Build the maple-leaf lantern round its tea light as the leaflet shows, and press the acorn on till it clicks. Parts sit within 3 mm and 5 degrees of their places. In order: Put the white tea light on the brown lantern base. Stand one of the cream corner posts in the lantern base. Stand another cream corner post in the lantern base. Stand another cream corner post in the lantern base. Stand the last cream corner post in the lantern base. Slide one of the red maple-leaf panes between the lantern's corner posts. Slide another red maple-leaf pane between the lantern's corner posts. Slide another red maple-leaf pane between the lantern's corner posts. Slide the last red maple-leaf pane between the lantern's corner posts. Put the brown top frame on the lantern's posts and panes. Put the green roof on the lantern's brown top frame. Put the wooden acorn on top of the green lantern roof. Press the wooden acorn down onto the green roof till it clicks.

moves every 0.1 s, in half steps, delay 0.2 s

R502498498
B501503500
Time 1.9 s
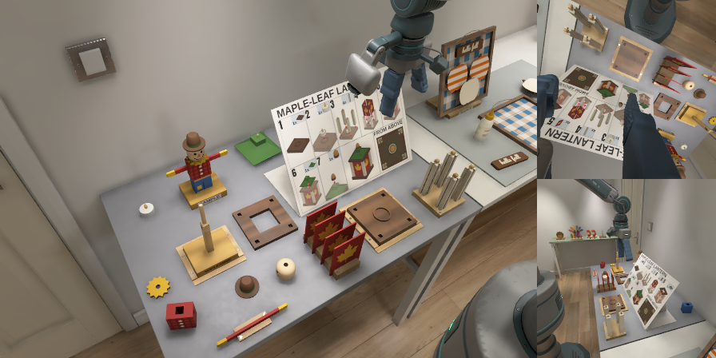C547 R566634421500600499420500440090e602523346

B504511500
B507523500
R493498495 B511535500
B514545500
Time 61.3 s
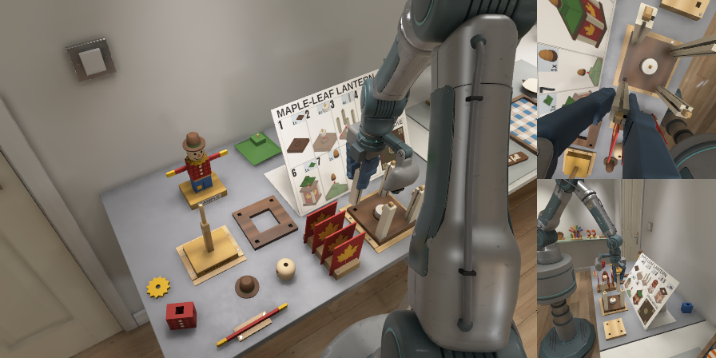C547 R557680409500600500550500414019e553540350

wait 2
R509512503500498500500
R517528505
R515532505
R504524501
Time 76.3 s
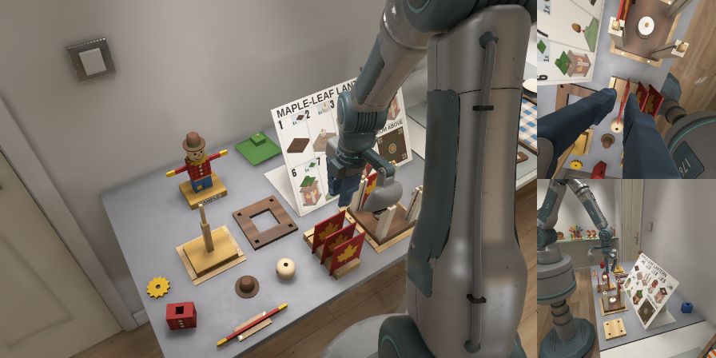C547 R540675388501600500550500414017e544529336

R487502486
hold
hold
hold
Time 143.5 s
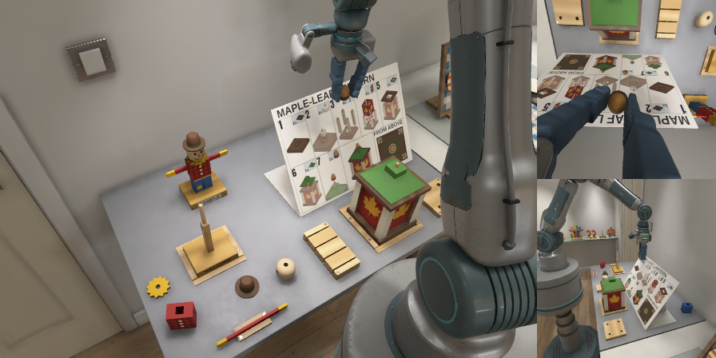C547 R544643444499600501404500473027e558530363

R576532403
R572530406
R562526418
R551522434
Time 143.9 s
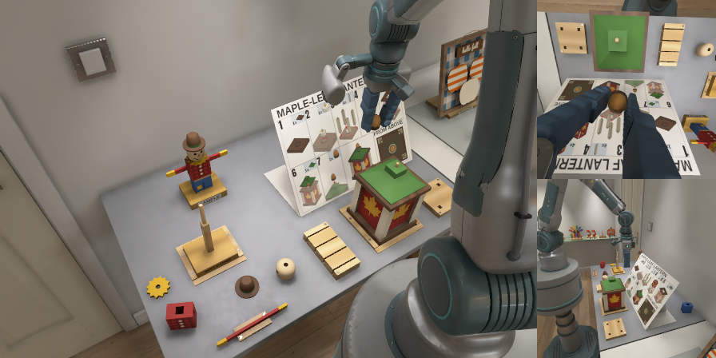C547 R562650421499600501404500473027e566522349

R535518455
R520512474
R508506486
hold
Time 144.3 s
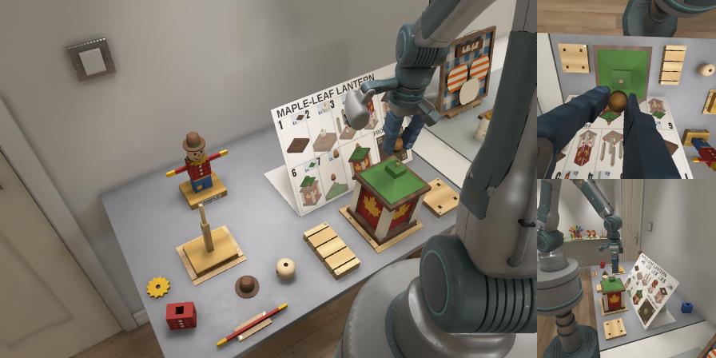C547 R570654412500600501404500473027e569520346

hold
hold
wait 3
R505512485
R508524474
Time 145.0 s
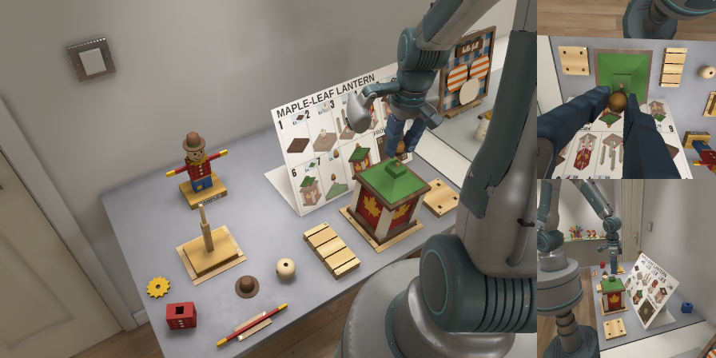C547 R570655411500600500404500473027e569520346

R506526477
R502518489
R501514496
R500512498
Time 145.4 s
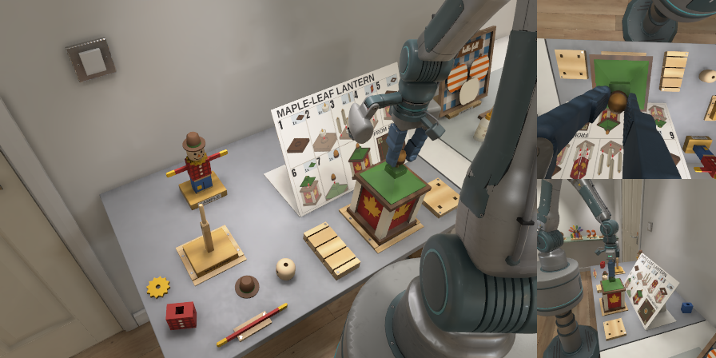C547 R571660408500600500404500473027e570521347

hold
hold
R499498496
hold
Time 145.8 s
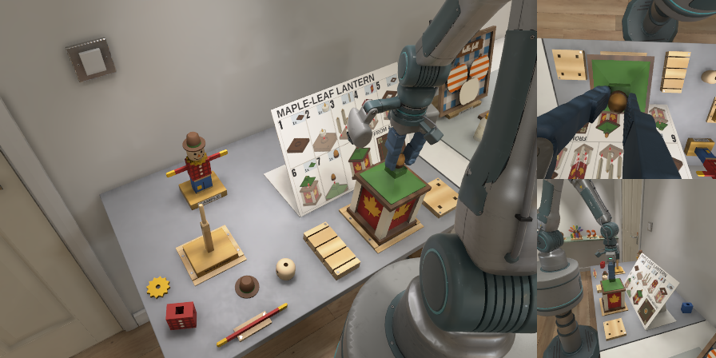C547 R571662408500600500404500473027e570522349

hold
R500500498
R500504498500500500514
hold
hold
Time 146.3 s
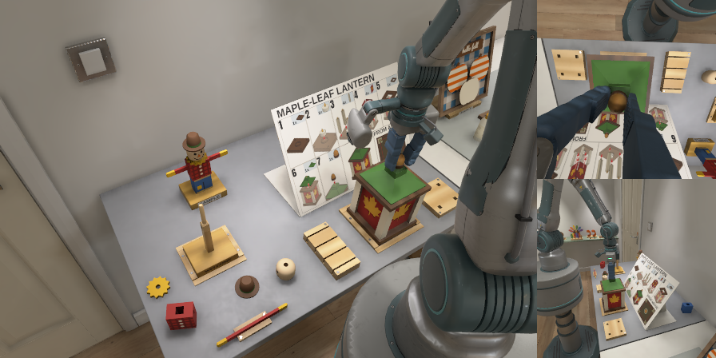C547 R571662408500600500404500473027e570522349

hold
hold
hold
R499486496
R497470494
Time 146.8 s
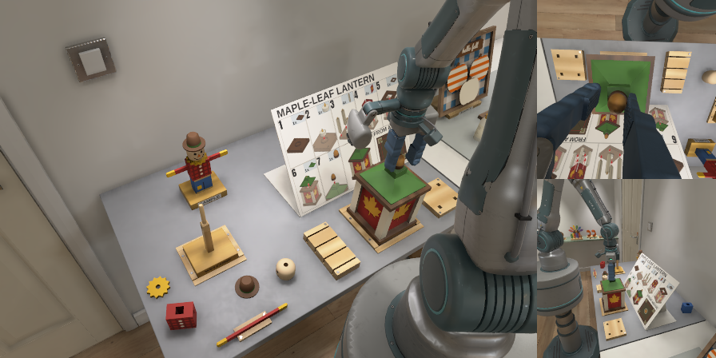C547 R571663408500600500404500473041e570522350

R497456496
R499452496
R508460501
R516472501
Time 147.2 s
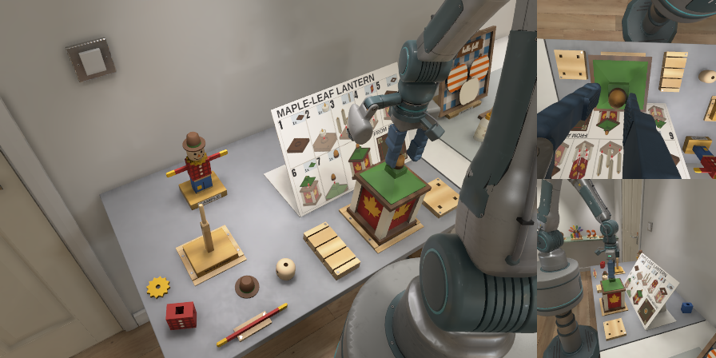C547 R571657408500600500404500473041e570519344

R523486504
R523494504
R516502501
R508506499
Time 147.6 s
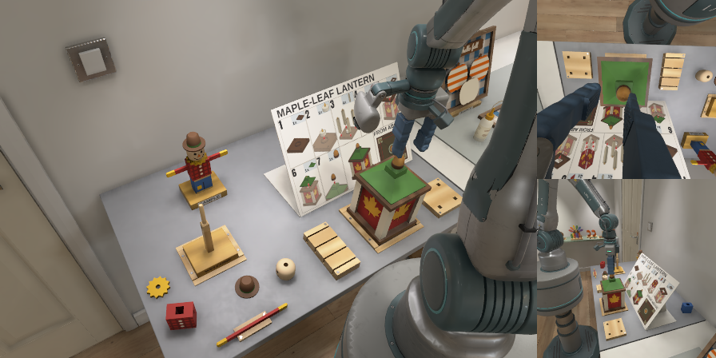C547 R575652408500600500404500473041e571519342

R502508498
R499506496
hold
hold
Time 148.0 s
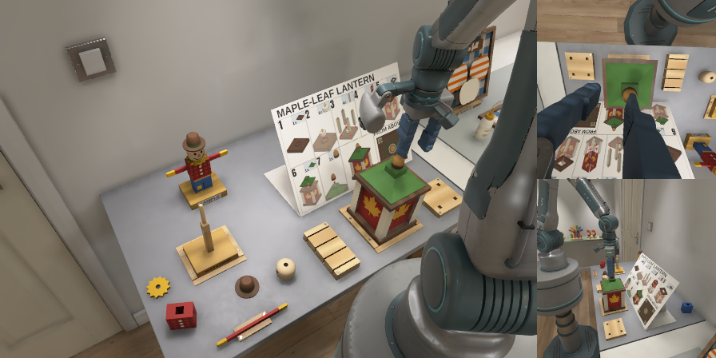C547 R576653409500600500404500473041e571519343

hold
R500508498
R500514498
R499520496
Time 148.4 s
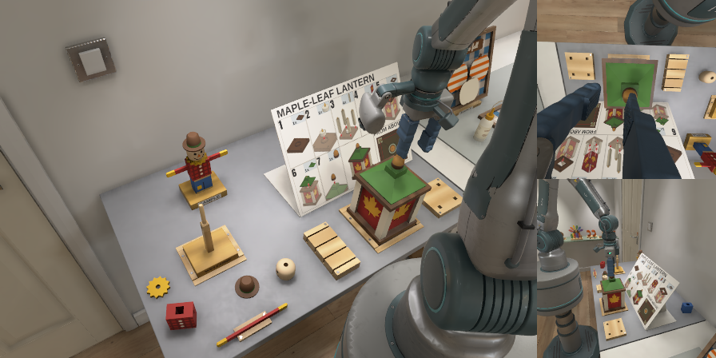C547 R576653409500600500404500473041e571519343

R499526496
hold
hold
R499516496
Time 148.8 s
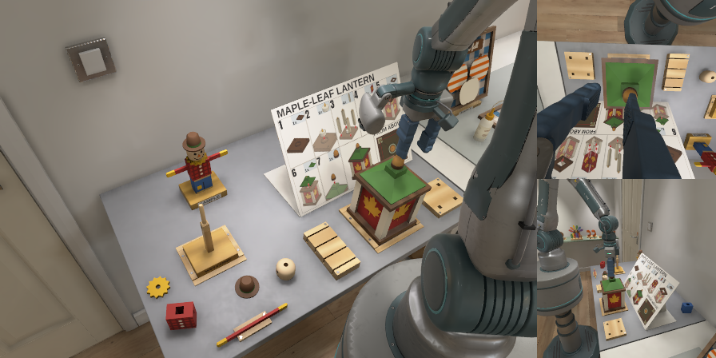C547 R576654409499600501404500473041e571520344

R499510496
R499504496
R499500496
hold
hold
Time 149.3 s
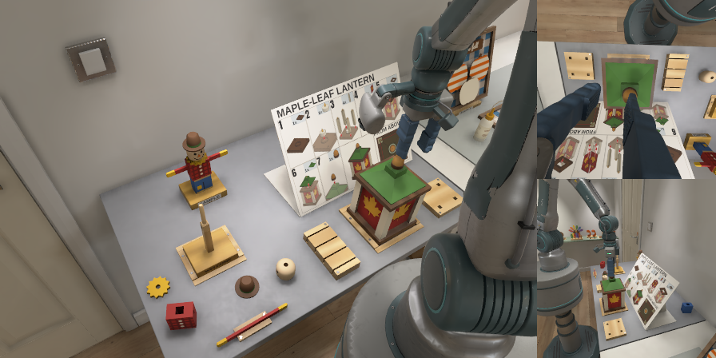C547 R576654409499600500404500473041e571520344

R499494496
R499486496
R499472496
R499456494
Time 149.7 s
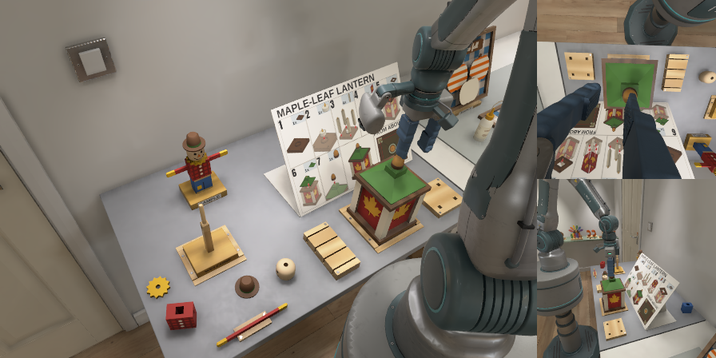C547 R576653409500600500404500473041e571519343

R500430488
R499408482
R498406476
R497420474
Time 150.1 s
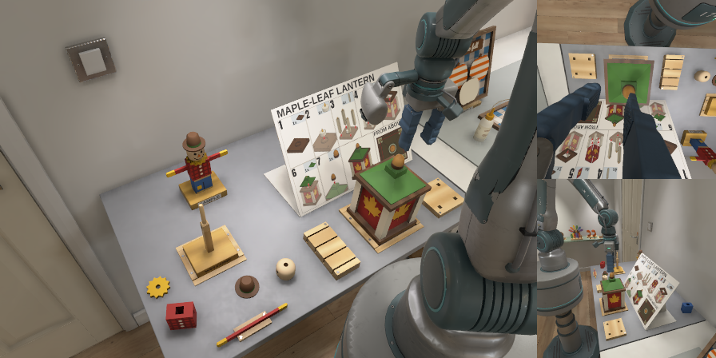C547 R576645408500600500404500473041e571517336

R498444480
R500462488
R501482492
hold
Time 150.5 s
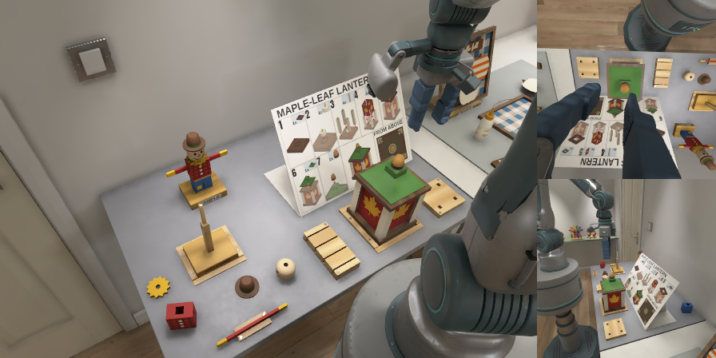C547 R576629404500600501404500473041e570514322

R499498496
hold
hold
hold
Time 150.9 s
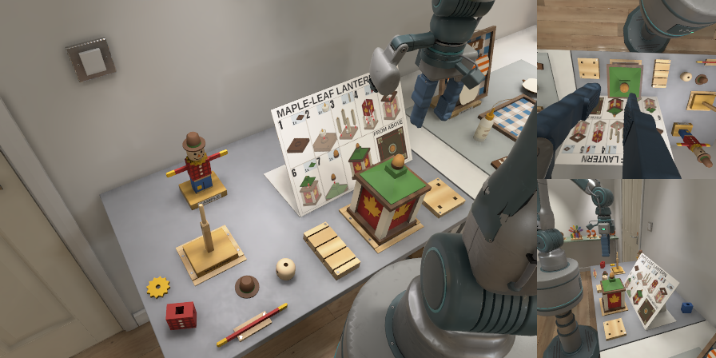C547 R576627403500600500404500473041e570514321

hold
hold
hold
hold
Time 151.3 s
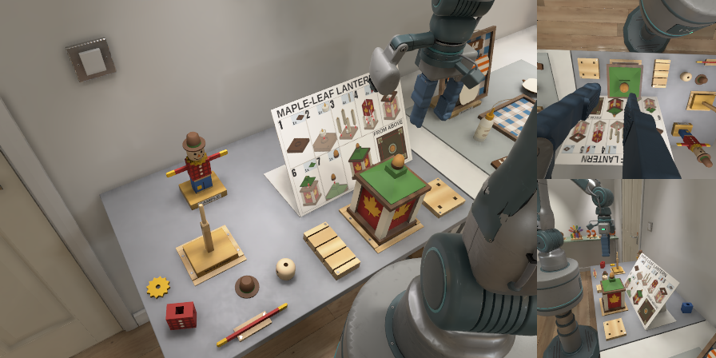C547 R576627404500600500404500473041e570514321

hold
hold
hold
hold
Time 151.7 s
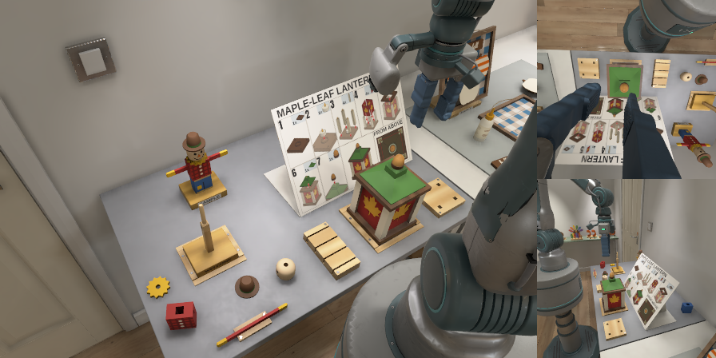C547 R576627404500600500404500473041e570514321

done
